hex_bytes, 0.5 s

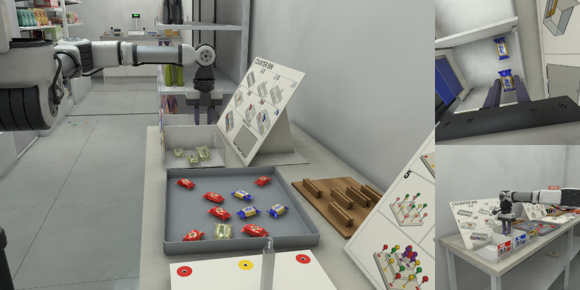R -40 325 1054, -2 100 0, 99 2 17, 27. Base. Camera 1247, 1 35 94, 100 -2 0

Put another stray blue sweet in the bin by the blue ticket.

7F9800A40800800800C7C800800800
